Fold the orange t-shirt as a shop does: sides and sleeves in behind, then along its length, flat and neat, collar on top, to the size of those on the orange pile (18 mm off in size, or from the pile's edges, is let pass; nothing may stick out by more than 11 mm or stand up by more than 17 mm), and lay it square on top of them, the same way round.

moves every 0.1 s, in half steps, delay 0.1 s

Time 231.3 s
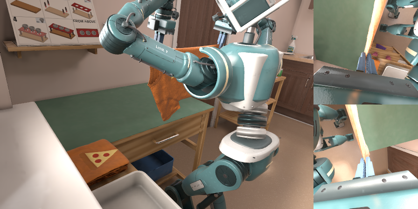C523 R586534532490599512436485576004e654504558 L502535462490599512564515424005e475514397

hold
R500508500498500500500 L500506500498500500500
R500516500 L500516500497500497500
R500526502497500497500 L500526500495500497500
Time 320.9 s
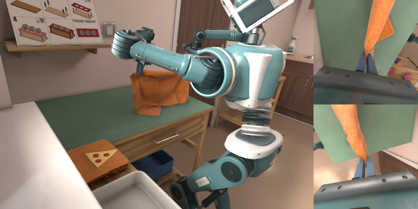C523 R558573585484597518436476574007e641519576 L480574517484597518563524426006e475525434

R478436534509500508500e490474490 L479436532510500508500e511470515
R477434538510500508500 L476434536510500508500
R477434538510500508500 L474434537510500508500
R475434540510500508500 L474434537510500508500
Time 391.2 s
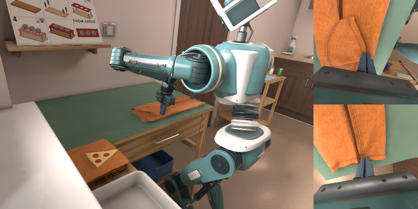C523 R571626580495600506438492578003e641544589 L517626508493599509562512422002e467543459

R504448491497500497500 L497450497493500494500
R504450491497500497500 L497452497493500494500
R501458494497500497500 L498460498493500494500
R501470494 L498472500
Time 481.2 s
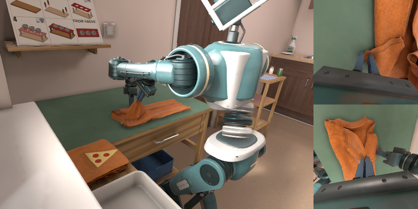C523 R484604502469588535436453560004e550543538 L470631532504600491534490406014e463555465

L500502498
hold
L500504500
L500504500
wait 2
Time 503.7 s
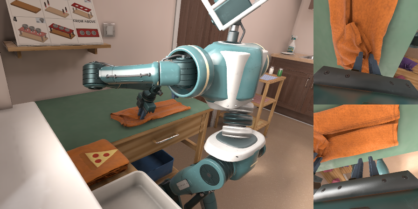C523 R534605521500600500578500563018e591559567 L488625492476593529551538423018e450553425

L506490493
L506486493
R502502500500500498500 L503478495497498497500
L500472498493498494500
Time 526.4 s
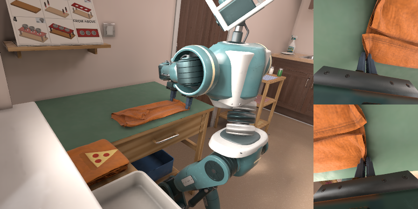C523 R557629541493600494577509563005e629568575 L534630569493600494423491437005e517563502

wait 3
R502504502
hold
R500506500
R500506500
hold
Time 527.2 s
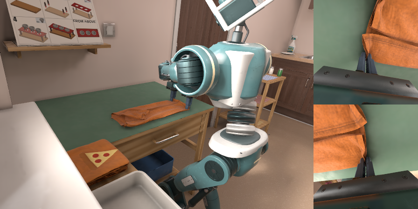C523 R557629540493600494577509563005e629568575 L534630569493600494423491437005e517563502

hold
hold
R502504500
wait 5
R500506502
hold
hold
R502504500
hold
L500508500
L500506500
hold
hold
R500506500
hold
hold
hold
R502504502
hold
hold
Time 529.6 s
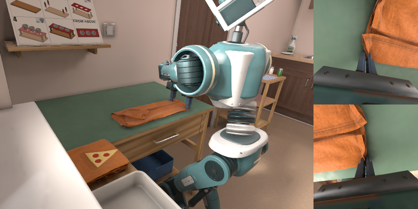C523 R557629541493600494577509563005e629568575 L534630569493600494423491437005e517563502

R500506500
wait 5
R502504500
hold
hold
hold
hold
R500506500
hold
hold
hold
hold
R502504502
hold
hold
R500506500
hold
hold
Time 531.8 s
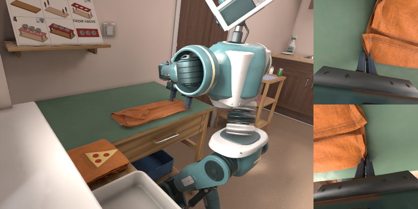C523 R557629541493600494577509563005e629568575 L534630569493600494423491437005e517563502

R502502500 L500504500
R502500502 L500500500
R502494502500500498500 L500494500500500498500
R502488500 L500488500
R500480500502500498500 L500478502502500498500
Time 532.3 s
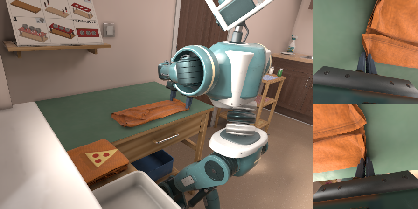C523 R558628541494600494578508563004e629568575 L534629569494600494423492437005e517562502

R500474500503500497500 L500472502502500498500
R500468500 L500468500501500496500
R500464502 L502466500501500496500
R502462502502500498500 L500462500
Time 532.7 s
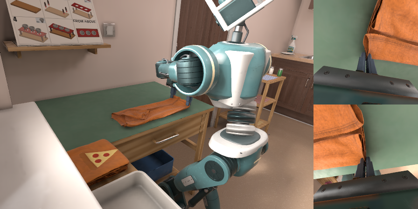C523 R558622541495600496578507563004e628566575 L535623569496600496423494437005e514560501

R502460500503500497500 L500458500502500498500
R500454500503500497500 L500452500
R500448500501500496500 L500448500503500497500
R500442500501500496500 L500444500
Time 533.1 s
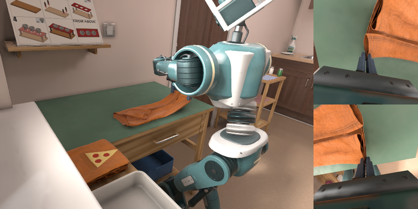C523 R558613541497600497578504563004e626562577 L535614570497600497423496437005e510556501

R500440498503500497500 L500442500
R500438498 L500438500502502498500
R500440500503500497500e486464507 L500438500503502497500e486464499
R500442500 L500442500501500496500
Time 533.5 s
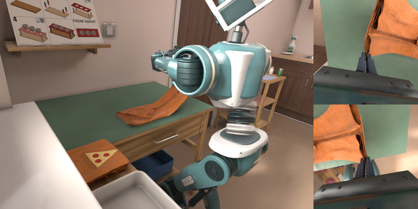C523 R558600541499600499578502563004e623557578 L535601570499600499422498438005e508551501

R500444500 L500446500
R500446500500500498500 L502448500500500498500
R500448500e489460502 L500448500
R498450500e495452503 L498450498
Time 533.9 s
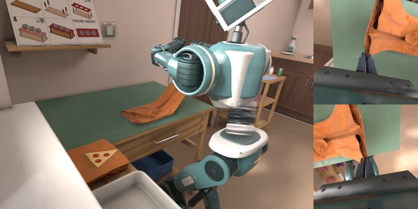C523 R558588541500600500578500562004e621550579 L535589570500600500422500437005e507544501

R500452500 L500452500
R500452500 L500454500
R500452500e497458497 L500452500
R498454500e501448496 L498454498
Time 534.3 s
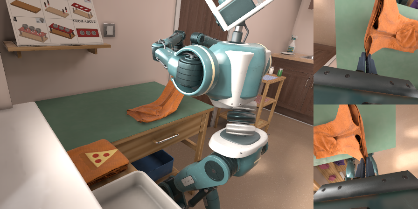C523 R558578541500600500578500562004e619542579 L534579570501600499422500437005e508539501

R498456500e501458496 L500456498e506466499
R500462498e499470496 L500462500e505464497
R500470498500498500500e501474496 L500468500e507470497
R500478500e503478497 L500478500
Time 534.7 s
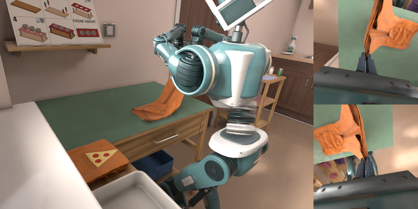C523 R557569541500600500578500562004e619533578 L534570570500600500422500437005e509532501

R498484500e503478497 L500484500
R500490500 L500492500
R500496500
hold
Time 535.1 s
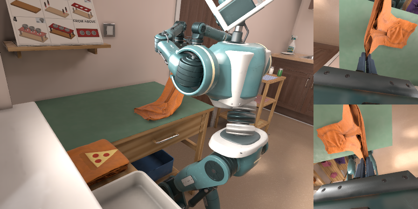C523 R557566541500600500578500563004e620528577 L534567569500600500422500437005e510529501

hold
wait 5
R500504500 L500504500
R500510500 L498508500
R500516500 L498514500
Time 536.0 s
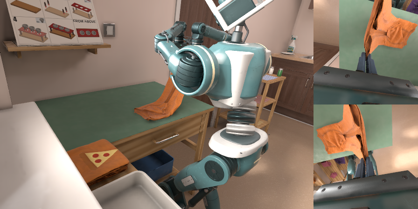C523 R557567541500600500578500563004e620529578 L534568569500600500422500437005e510529501

R500520500 L500518500
R500524500 L500524500
R500528500 L500528500
R500530500 L500530500
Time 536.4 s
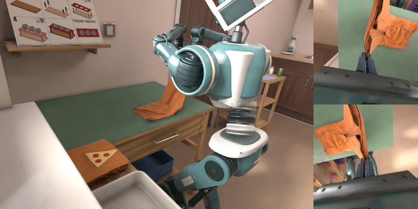C523 R557571541500600500578500563004e620531578 L534572569500600499422500437005e509532501

R500530500 L500530500502498500500
R500528500 L500526500
R500522500 L498522500
R500516500 L500516500
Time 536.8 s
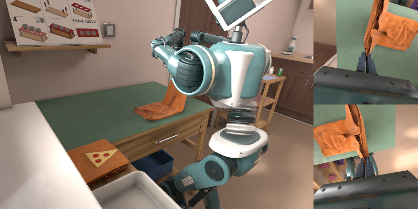C523 R557578541500600500578500563004e621534578 L534578569500600500423500437005e507535501

R500512500 L500512500
hold
R500502500
hold
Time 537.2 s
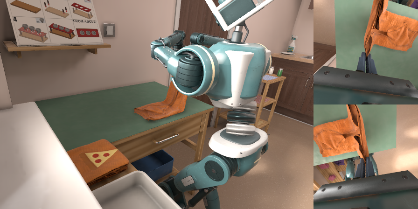C523 R557580541500600500578500563004e621535579 L534580569500600500423500437005e506537501

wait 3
R495498495 L495498497
R490496490 L490496492
R485496484502500498500 L485496484
R480494479 L480496479
R473494474502500498500 L475496474502502498500
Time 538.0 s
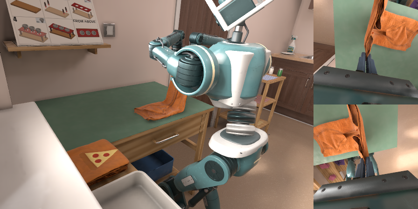C523 R555579539500600500578499563004e617535578 L532579568500600500423500437005e503537499

R470494469 L469494471
R468496469502500498500 L467496471500500498500e454498474
R467498471503500497500e447484489 L467496471501500496500
R467500471 L467498471503500497500
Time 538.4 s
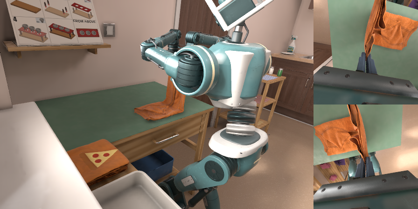C523 R549578533501600502578498563004e607533577 L526579562501600501422502437005e494538495

R466500470503500497500 L465500472503500497500
R467504471503500495500 L467504472503500495500
R467504472505500495500 L467504474503500495500
R467506472505500495500 L467508472503500495500
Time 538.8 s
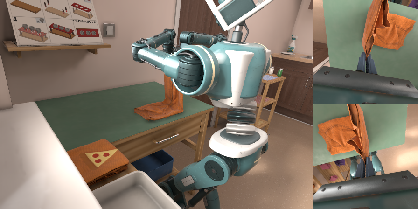C523 R542578527505600504578494563004e595530574 L519579556504600504422506437005e484539488

R467508474505500495500 L467510474503500495500
R469510475503500495500 L467510474505500495500
R469512475503500495500 L469510475505500495500
R469516475505500495500 L469514475503500495500
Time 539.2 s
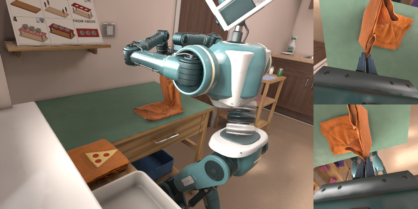C523 R535580521509599507577489562004e584529569 L512580550508599507423511437005e476542481

R471520475505500495500 L468520477503500495500
R471524475503500495500 L470524477504500493500
R470526477503500495500 L472526480506500493500
R476526480505500495500 L473526482
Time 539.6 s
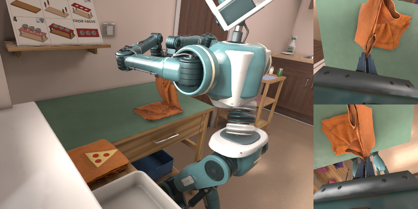C523 R529584516513599510577484562004e575531563 L506584545512599510423516438005e469546473

R481522484 L479522485503500497500
R486516489502500498500 L486518489
R490512492 L490512492502500498500
R495508497 L495508495
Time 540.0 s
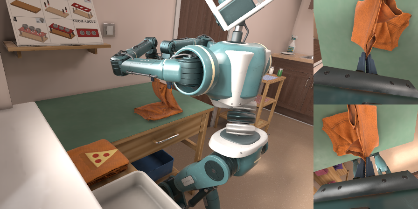C523 R524588513515598513576480561004e569533558 L501589541515598512424520438005e466550467

hold
R500500500
R500500500500500498500
hold
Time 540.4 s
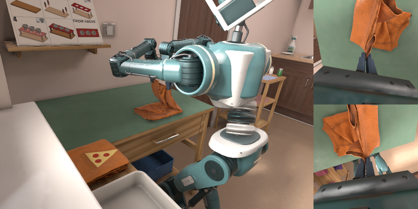C523 R524589512515598513576480561004e568533557 L501590541515598513424520439005e465551466

hold
hold
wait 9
R495500495 L495500497500500498500
R490502490 L490504492
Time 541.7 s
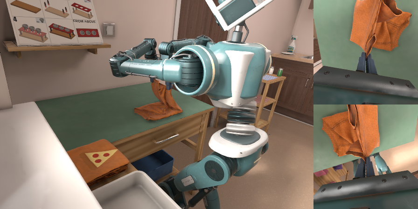C523 R523589512516598513576479561004e568533557 L500590541515598513424520438005e465551466

R484506486502500498500 L484508486500500498500
R483510484503500497500 L481510484503500497500
R480516479 L477514483
R476520478503498497500 L476520480503500497500
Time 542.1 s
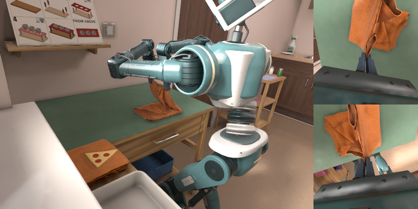C523 R521591510517597514576478561004e564534554 L497591538517598514424522439005e463552462

R476524480 L476526480
R477528483 L475528482500502498500
R479532483 L479534485
R481536486 L481536486
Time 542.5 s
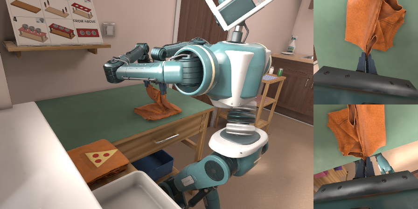C523 R516596505519597516575476561004e559536548 L492596534519597515424524439005e461556456

R484536488e487512483 L484536488
R488532491 L488532491e496508483
R493526494 L493526494
R495518495 L495518497
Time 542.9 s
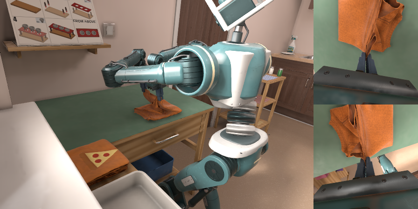C523 R512603503519597516575476561004e556540544 L489604532519597515424524439005e460559452

R498510498
hold
hold
L500500500
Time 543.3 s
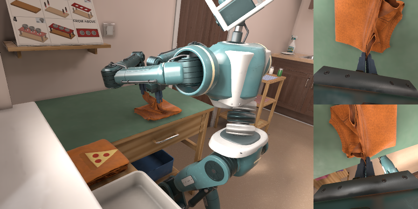C523 R511606502518597516575476561004e556541544 L488606531519597515424524439005e460559451

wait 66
R500498500497502503500 L502498502498498502500
R502498502494502507500 L503496503494498507500
R505496505490500510500 L505496505491500512500
R507494506486500516500 L507494506488500516500
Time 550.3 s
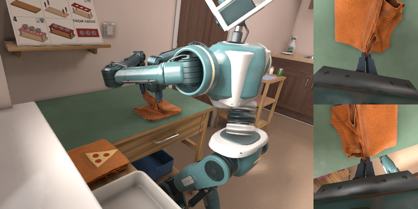C523 R512605503516598513576479561004e557541545 L489606531517598513424521438005e461559452

R509492508484500519500 L507492506485500521500
R509492508481500522500 L509490508482500525500
R510492508480500524500 L510490508480500524500
R510490508480500526500 L510490508478500524500
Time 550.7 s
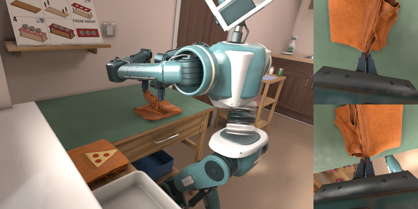C523 R513604504503600502578497563004e565542555 L490604533503600503422504437005e464555461

R508490510478500526500 L511490506480498526500
R508490510478500524500 L510490508480498526500e532464552
R509492508483500521500 L509492508483500521500e529456545
R507494506486500517500 L507492506486500517500e528456541
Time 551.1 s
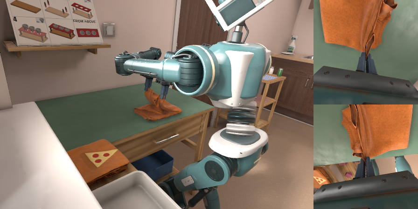C523 R515602506484598487576521562004e577546565 L492603534484598487424480438005e470549473

R503496503489500514500 L505494503489500514500e522472529
R503496503492500510500 L503494503492500510500e520480523
hold
hold
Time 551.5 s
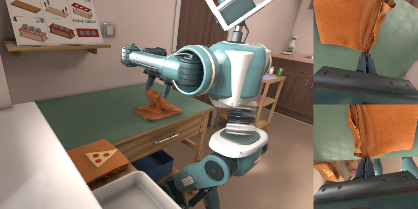C523 R517601507474594479573534559004e585549570 L493601535474594479427467440005e475543480

L500500500
hold
hold
hold
R498500502500502498500 L498502500501500496500
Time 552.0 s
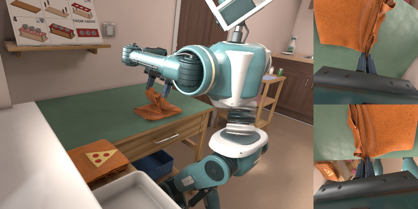C523 R517601507473594479573534559004e585549570 L494601535474594479427466440005e475542480

R496498501505504497500 L497504497501500494500
R493498503507504495500 L495508495502500490500
R493498505511506494500 L493510494503500486500
R490498506514508491500 L491514494504498482500
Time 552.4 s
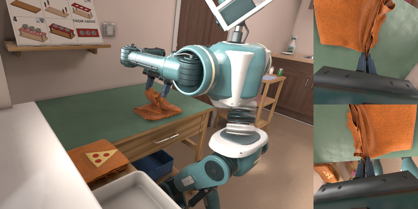C523 R516600507476595483575530558004e583548569 L493602535479596480425471440005e474543479

R488498508517508489500 L490518492507498479500
R486498507517508489500 L490518492507498477500
R488498508517508489500 L491518492505500477500
R488498510517510489500 L491518494505500478500
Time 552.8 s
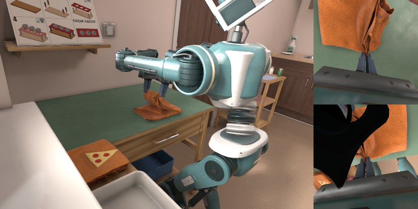C523 R513600509482598496581517557004e576544565 L491606533494599484423485438005e469547473

R487498512517510489500 L489518494507498479500
R489500512517508487500e469478473 L488518491507498479500
R489500512517508487500e469478471 L490520492505500477500
R489500514517508489500 L491520492503500478500
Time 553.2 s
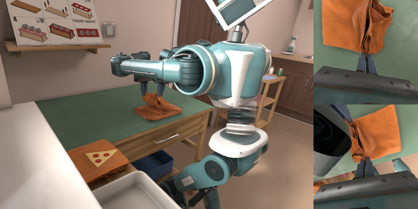C523 R511600511491599509585503553004e569540559 L489610532510599488422500437005e466551466

R488502516515506489500 L491520492501502478500
R488502516513506488500 L491520494501502478500
R488502516513506486500 L491522492501502478500
R488504518515506487500 L491522492500502480500
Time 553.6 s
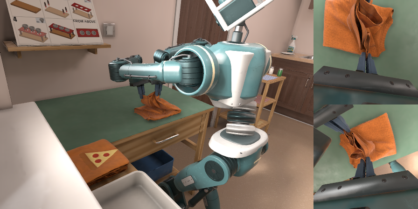C523 R508600515500598519587491548004e564537554 L487614530526596489423513438005e464556462

R488504518515506489500 L490522492500504480500e500514492
R488506518515504489500 L491522494501504478500e501514494
R486506517513504488500 L491520494501502478500
R488506518513504488500 L493520494502502482500
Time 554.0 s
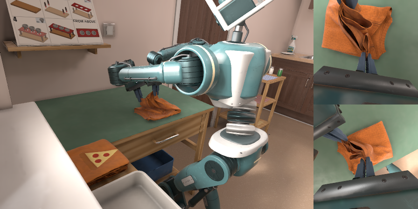C523 R505601518510595529587478543004e559536548 L485619528540591488424526440005e464560461

R490504516510504492500 L493516494501502486500
R492502510508504493500 L495512497500500490500
R494502507505502495500 L498508498500500492500
R497502503 L498506498
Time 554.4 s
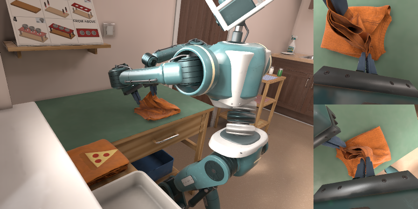C523 R503602521517592535587470539004e556537543 L483622527549586489427533441004e465563460

hold
L500500500
hold
R500500500
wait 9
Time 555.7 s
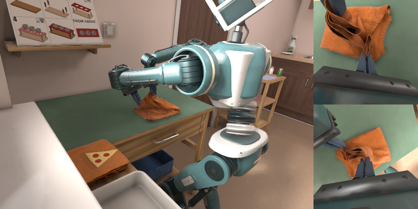C523 R503602522517592535587469539004e555537542 L483622527550586488427534441004e465564460

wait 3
R498504500
R497508497500500498500
R495514495503500497500
R495518493 L500502500
R494522490503500497500 L500502500502500500500
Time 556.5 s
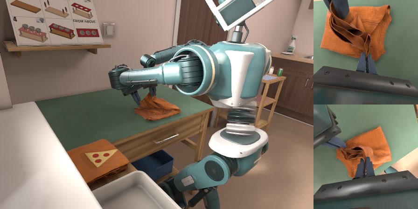C523 R502604521518592536587468539004e554538541 L483622527550586488427534441004e465564460

R494526489501500496500 L500502500
R495526487501500496500 L498502500502500500500
R495524485503500497500 L498502500502498502500
R495524485503500495500 L500502500
